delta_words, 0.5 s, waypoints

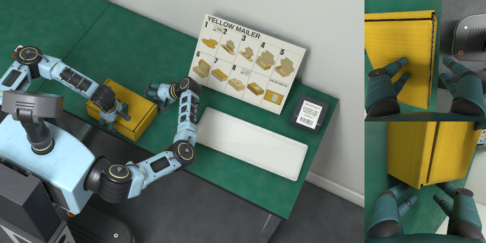R -64 1651 1098, -71 67 22, -64 -74 19, 34, tips 18 -25 131, 19 26 132, -19 25 131, -19 -25 131. L -191 1610 970, 12 97 19, -50 23 -84, 66, tips 19 40 131, 19 -41 131, -19 -42 131, -19 40 131. Base. Camera 1692, 4 86 51, 100 -4 0

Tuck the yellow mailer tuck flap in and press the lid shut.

R right 0 tipaway 0 close 1t500500500i500499499m500500500r500500500 L left 1 down 7 tipaway 0 close 16t500500500i500504501m500505501 B500500500
